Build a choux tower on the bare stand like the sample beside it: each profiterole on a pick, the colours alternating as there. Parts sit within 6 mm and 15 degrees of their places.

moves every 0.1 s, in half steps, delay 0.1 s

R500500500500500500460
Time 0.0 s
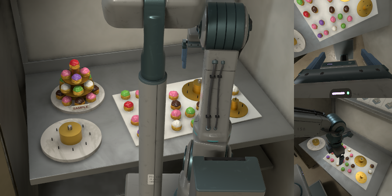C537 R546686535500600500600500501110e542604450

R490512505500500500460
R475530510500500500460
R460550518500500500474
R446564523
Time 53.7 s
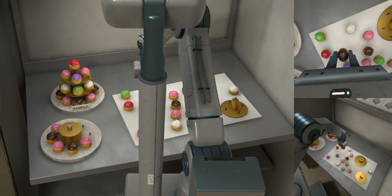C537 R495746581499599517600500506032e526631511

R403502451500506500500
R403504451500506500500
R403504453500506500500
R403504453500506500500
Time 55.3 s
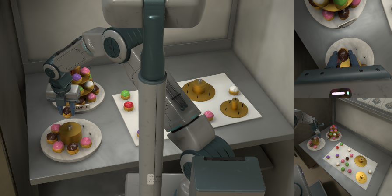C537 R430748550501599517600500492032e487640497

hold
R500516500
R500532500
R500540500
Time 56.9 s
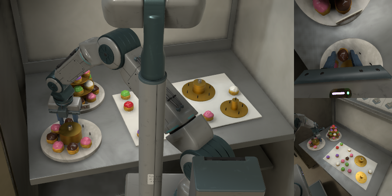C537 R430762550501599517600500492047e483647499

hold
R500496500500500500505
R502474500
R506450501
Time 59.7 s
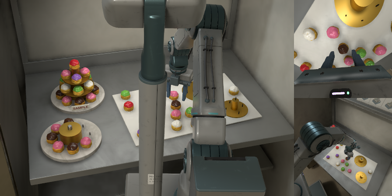C537 R530753582499600500594500466052e543636517

R500502500
R500518500
R500536500
R500540500
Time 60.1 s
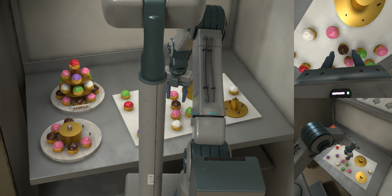C537 R530757582500600500594500466052e543638519

R500536500
R500524500
R500516500
R500508500
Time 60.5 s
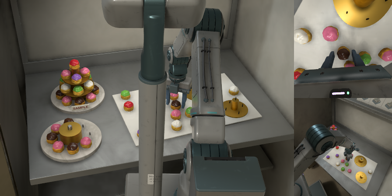C537 R530763582500600500594500466052e542641521

R500504500
hold
R500500500500500500493
hold
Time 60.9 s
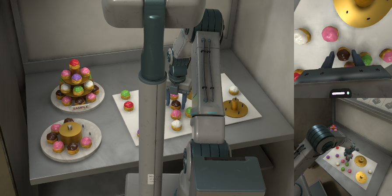C537 R530763582500600500594500466052e542641521

hold
R502500500500500500493
hold
R500500500500500500493
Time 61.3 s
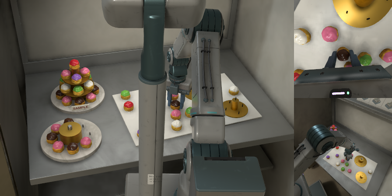C537 R531763582500600500594500466038e543641521

hold
hold
R500500500500500500493
hold
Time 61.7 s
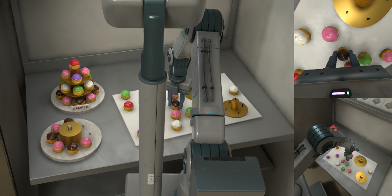C537 R531763582500600500594500466033e542641522

hold
hold
R483482490500502500500
R462464478500506500500
R438452466500510500500
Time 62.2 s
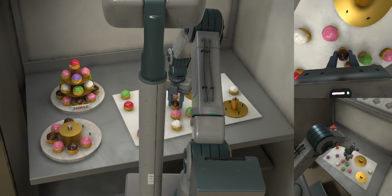C537 R528761581500600500594500465031e540638519

R424454457500512500496
R415464452500514500508
R411476448500514500500
R409486448498516500500
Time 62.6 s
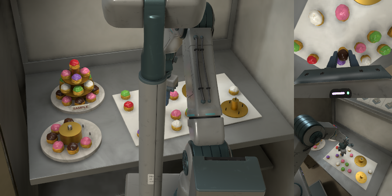C537 R509752570500600500589500455031e530631511

R409490448498516500500
R408492447500516500500
R408492447500516500500
R409492448500514500500
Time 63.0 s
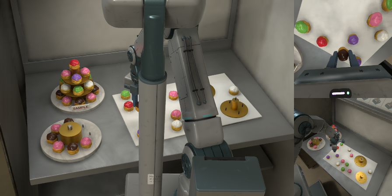C537 R491750560500600500584500446032e518628504

R407490449500514500500
R407490449500516500500
R409492448500516500500
R411492448500512502500
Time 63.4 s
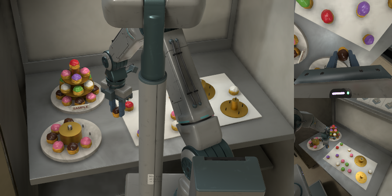C537 R468748547501600500576499435032e507628497

R415492452500510502500e464504477
R432494462500510500500e470506483
R453496472
R475496486500502502500
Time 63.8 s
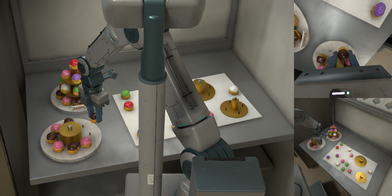C537 R454747540500600500572499430032e499629493

hold
hold
hold
R498520496
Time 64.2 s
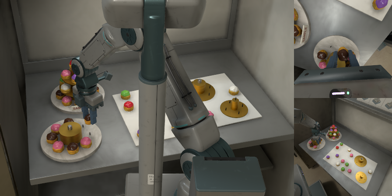C537 R452746539500600500571500430032e499628493

R495540494
R495548494
R496544496
R500536498
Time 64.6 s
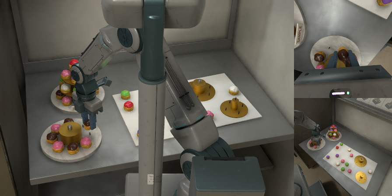C537 R451754538500600500571500430032e496633496

R500528500
R500520500
R500514500
R500510500
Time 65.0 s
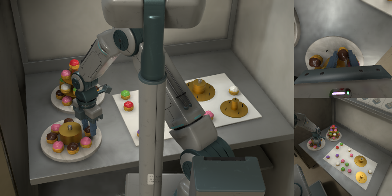C537 R451760537499600500571500430032e494636497

R500508500
hold
hold
R500502500500500498515
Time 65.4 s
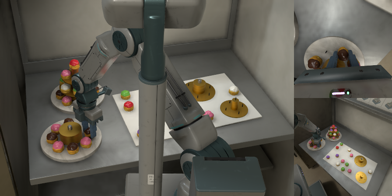C537 R451761537500600500571500430032e493636498

hold
hold
hold
R504484502500500500505
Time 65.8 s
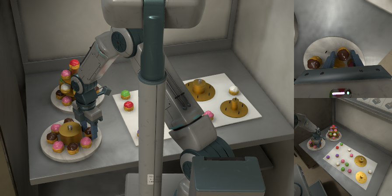C537 R451762537500600500571499430047e493636498

R506460501
R521452506
R542466516
R565482528
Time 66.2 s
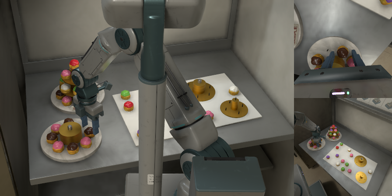C537 R455754539500600500571500430052e498631496

R586494536
R600498539
R604500538
R602500540
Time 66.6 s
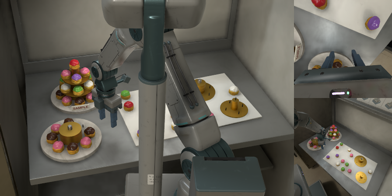C537 R473753546500600500571500430052e509628499

R602500540
R604500540
R604500540
R602500540e562500522
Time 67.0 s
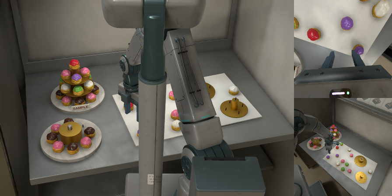C537 R496753555500600500571500430052e521626503

R602500540e562502522
R602500540e556504519
R600500539e552506517
R588500534e546508516
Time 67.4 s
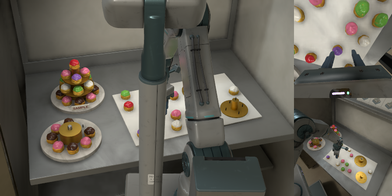C537 R518753563500600500571500430052e534627508

R567500526e533506513
R540500516e521504508
R517498506e508502503
hold
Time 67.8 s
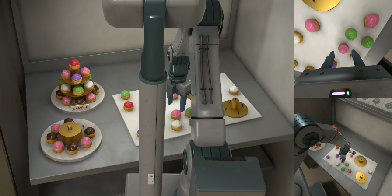C537 R531753568500600500571500430052e539628510

hold
hold
R500520500
R500538500
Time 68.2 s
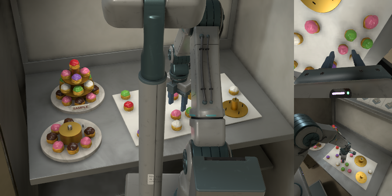C537 R531753568500600500571500430052e539629510

R500542500
R500534502
R500526500
R500516500
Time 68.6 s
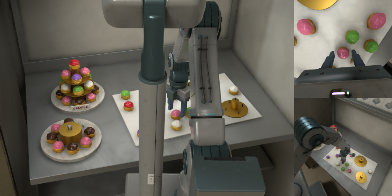C537 R531762568500600500571500430052e538633515

R500508498
R500504500
hold
hold
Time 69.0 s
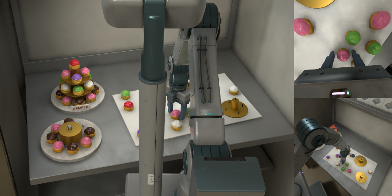C537 R531763568500600500571500430052e538634515

R500498500500500502493
hold
R502500500500502500493
hold
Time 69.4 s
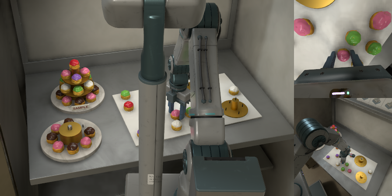C537 R531763568500600500571500430040e539634515

R500500500500500500493
hold
hold
R500500500500500500493
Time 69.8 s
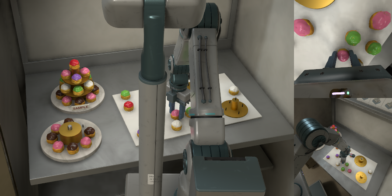C537 R531763568500600500571500430037e539634515

hold
hold
hold
R482482496500500500495
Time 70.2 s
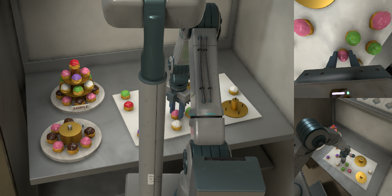C537 R531763568500600500571500430033e539634515

R461464490
R438450484500502500500
R422448483500504500500
R410462481
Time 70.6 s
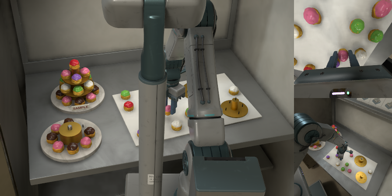C537 R519753565500600500570500429032e532628509

R402480479500502500500
R400488480500502500500
R399490478500504500500
R399492478
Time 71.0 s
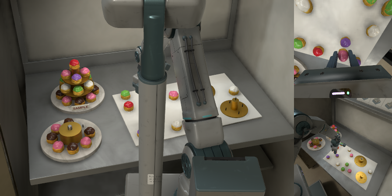C537 R497750561500600500569500427032e521627505

R399494478500504500500
R400494480
R399492478500502502500
R399492478500502502500
